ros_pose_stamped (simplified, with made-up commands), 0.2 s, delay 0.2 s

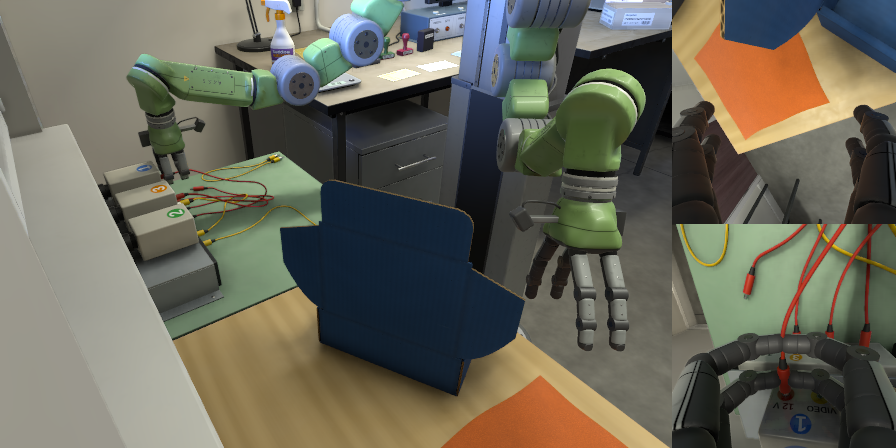R 628 -325 87, -3 -17 -98, 5 98 -17, 0, tips 19 -5 129, 18 4 129, -18 10 128, -18 -10 129. L 350 519 175, 22 26 -94, -48 -81 -34, 126, tips 18 74 147, 18 -74 147, -18 -74 147, -18 74 147. Base. Camera 838 744 619, -44 -71 -55, -84 54 -2
right_pose: {position: {x: 0.6283, y: -0.3251, z: 0.0867}, orientation: {x: -0.025, y: -0.996, z: 0.087, w: 0.011}}
right_gripper: {position: 0.0000}
right_thumb: {thumb_x: 0.0191, thumb_y: -0.0051, thumb_z: 0.1288}
right_index: {index_x: 0.0184, index_y: 0.0043, index_z: 0.1288}
right_middle: {middle_x: -0.0184, middle_y: 0.0100, middle_z: 0.1285}
right_ring: {ring_x: -0.0184, ring_y: -0.0103, ring_z: 0.1287}
left_pose: {position: {x: 0.3498, y: 0.5186, z: 0.1752}, orientation: {x: -0.948, y: 0.265, z: -0.071, w: 0.158}}
left_gripper: {position: 0.1261}
left_thumb: {thumb_x: 0.0184, thumb_y: 0.0740, thumb_z: 0.1466}
left_index: {index_x: 0.0184, index_y: -0.0741, index_z: 0.1465}
left_middle: {middle_x: -0.0184, middle_y: -0.0741, middle_z: 0.1465}
left_ring: {ring_x: -0.0184, ring_y: 0.0741, ring_z: 0.1465}
base: {forward: 0.0000, left: 0.0000, turn_left: 0.000}

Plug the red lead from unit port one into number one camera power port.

right_pose: {position: {x: 0.6439, y: -0.3251, z: 0.0879}, orientation: {x: -0.025, y: -0.996, z: 0.088, w: 0.008}}
right_thumb: {thumb_x: 0.0187, thumb_y: 0.0114, thumb_z: 0.1155}
right_index: {index_x: 0.0184, index_y: -0.0214, index_z: 0.1072}
right_middle: {middle_x: -0.0184, middle_y: -0.0159, middle_z: 0.1089}
right_ring: {ring_x: -0.0184, ring_y: 0.0158, ring_z: 0.1096}
left_pose: {position: {x: 0.3500, y: 0.5186, z: 0.1750}, orientation: {x: -0.948, y: 0.265, z: -0.071, w: 0.158}}
base: {forward: -0.0002, left: 0.0000, turn_left: 0.000}
